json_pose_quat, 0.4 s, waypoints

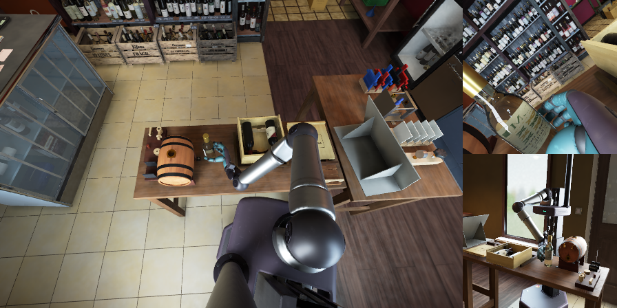R 396 388 73, 9 97 -20, 100 -9 0, 70, tips 15 5 124, 21 91 126, 4 89 125, -12 89 121, -27 89 109. Base. Camera 2 171 940, 42 11 -90, 25 -97 0
{"arm": {"position": [0.396, 0.388, 0.073], "rotation": [0.426, -0.575, -0.522, -0.465], "gripper": 0.070, "thumb": [0.015, 0.005, 0.124], "index": [0.021, 0.091, 0.126], "middle": [0.004, 0.089, 0.125], "ring": [-0.012, 0.089, 0.121], "little": [-0.027, 0.089, 0.109]}, "base": [0.000, 0.000, 0.000]}

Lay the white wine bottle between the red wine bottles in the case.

{"arm": {"position": [0.397, 0.389, 0.071], "rotation": [0.426, -0.576, -0.521, -0.464], "gripper": 0.045, "thumb": [0.015, 0.020, 0.124], "index": [0.021, 0.077, 0.126], "middle": [0.004, 0.076, 0.125], "ring": [-0.012, 0.076, 0.122], "little": [-0.028, 0.078, 0.109]}}
